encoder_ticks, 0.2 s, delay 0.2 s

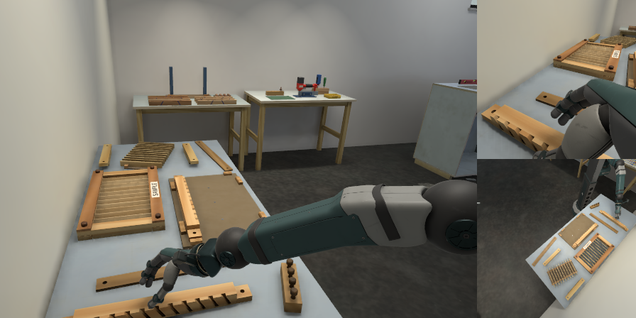R joints 100 71 52 5 54, -47 -824 89, 41 -49 -77, -77 -64 0, 51, tips 15 14 124, 21 80 125, 4 80 125. Torso joints 681. Base. Camera 431 -538 617, -91 -20 -37, -23 97 5
3185,2853,2641,2107,2664,51,15,14,124,21,80,125,4,80,125,681,0,0,2048

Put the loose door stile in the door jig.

3186,2854,2640,2107,2664,51,15,13,124,21,80,125,4,80,125,681,80,-5,1962
